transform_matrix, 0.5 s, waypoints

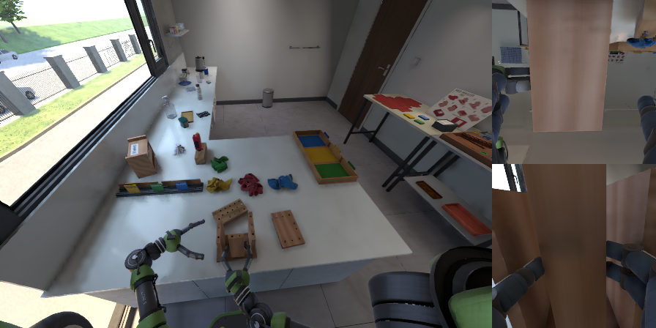R 376 3 970, 100 -4 3, -4 -100 0, 53, tips 0 -35 144, 12 35 146, -12 35 146. L 433 157 957, 5 -98 -18, 100 4 6, 126, tips 0 75 145, 12 -75 146, -12 -74 146. Base. Head -6 43. Camera 114 -8 1688, 72 -7 -69, -10 -99 0
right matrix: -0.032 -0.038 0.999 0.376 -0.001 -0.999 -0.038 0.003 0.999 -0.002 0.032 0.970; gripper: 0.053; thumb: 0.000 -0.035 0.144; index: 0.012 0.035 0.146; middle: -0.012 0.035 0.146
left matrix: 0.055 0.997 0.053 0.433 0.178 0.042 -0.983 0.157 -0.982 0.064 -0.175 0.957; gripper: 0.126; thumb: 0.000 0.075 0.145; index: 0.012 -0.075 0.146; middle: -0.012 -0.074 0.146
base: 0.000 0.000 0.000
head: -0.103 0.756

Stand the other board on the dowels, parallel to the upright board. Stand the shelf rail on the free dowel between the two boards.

right matrix: -0.030 -0.038 0.999 0.375 -0.001 -0.999 -0.038 0.003 1.000 -0.002 0.030 0.959; gripper: 0.038; thumb: 0.000 0.003 0.131; index: 0.012 0.002 0.135; middle: -0.012 0.003 0.135
left matrix: 0.055 0.997 0.053 0.433 0.178 0.042 -0.983 0.157 -0.982 0.064 -0.176 0.956; index: 0.012 -0.074 0.146
base: 0.000 0.000 -0.001
